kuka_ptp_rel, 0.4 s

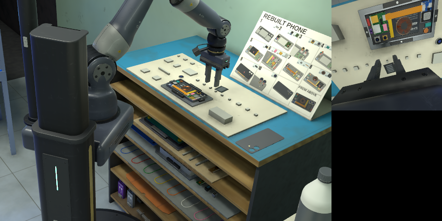R joints 43 43 83 0 54 -12, 415 -326 60, 0 0 -100, 50 86 0, 36. Torso joints 512. Base. Camera -1205 -588 879, 83 23 -51, 29 -95 6

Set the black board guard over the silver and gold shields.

PTP_REL {A1 -1.00, A2 7.74, A3 -11.63, A4 -0.11, A5 4.34, A6 -0.92}
GRIP(46.7)
